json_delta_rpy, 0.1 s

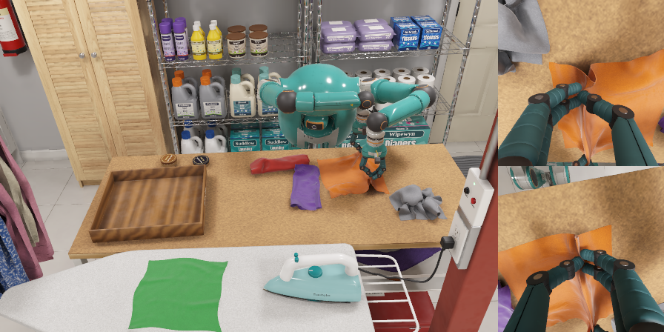R 393 172 60, 0 5 -100, 3 100 5, 0, tips 0 -5 142, 12 7 144, -12 7 145. L 574 189 65, 0 4 -100, -3 -100 -4, 0, tips 0 4 142, 12 -7 146, -12 -6 145. Base. Camera 1962 -111 1102, -81 -10 -58, -9 99 -5

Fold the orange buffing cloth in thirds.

{"right": {"position": {"x": 0.9, "y": -5.0, "z": 7.1}, "rotation": {"roll": 0.0, "pitch": 0.0, "yaw": 0.2}}, "left": {"position": {"x": 0.9, "y": -4.1, "z": 4.5}, "rotation": {"roll": 0.4, "pitch": -0.1, "yaw": 0.6}}}
